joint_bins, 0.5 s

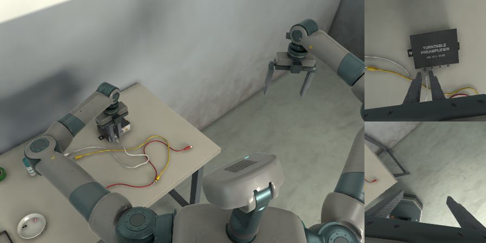R joints 113 32 -95 74 -73 102 -137, 688 -235 1116, 0 0 -100, 0 -100 0, 128. L joints 78 55 -79 86 82 -90 75, 650 439 839, 1 1 -100, 71 -70 0, 22. Torso joints 635. Camera -280 138 1943, 69 1 -73, 4 -100 3

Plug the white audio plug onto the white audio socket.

128 128 128 127 128 128 128 255 147 131 137 145 140 102 142 170 127
